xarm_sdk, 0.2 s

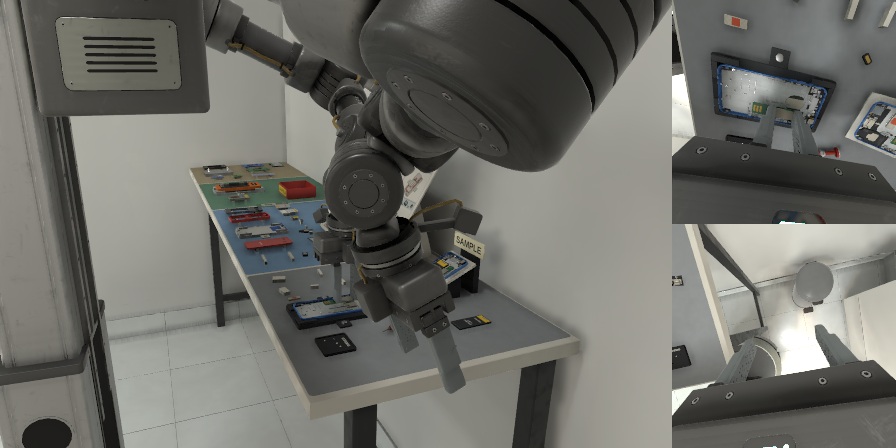R 334 -350 138, 35 -5 -94, 7 -99 8, 83. L 363 36 38, 0 0 -100, 100 7 0, 23. Base. Camera 106 -773 430, 27 92 -29, 96 -28 0
right.set_servo_cartesian([333.6, -350.1, 138.3, 175.1, -20.0, 5.6])
right.set_gripper_position(641)
left.set_servo_cartesian([363.1, 36.2, 38.5, 180.0, 0.0, 93.9])
left.set_gripper_position(179)
base.move(0.0, 0.0, 0.0)

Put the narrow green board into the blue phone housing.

right.set_servo_cartesian([333.6, -350.3, 138.2, 175.1, -20.0, 5.6])
left.set_servo_cartesian([362.5, 34.7, 30.9, 180.0, 0.0, 93.9])
left.set_gripper_position(150)
